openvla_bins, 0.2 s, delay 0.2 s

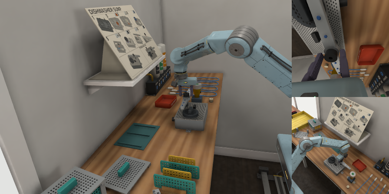R 189 -17 1183, 10 92 37, -95 -1 30, 45. Camera 572, -9 -92 -37

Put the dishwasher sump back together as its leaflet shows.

131 128 127 128 127 128 77
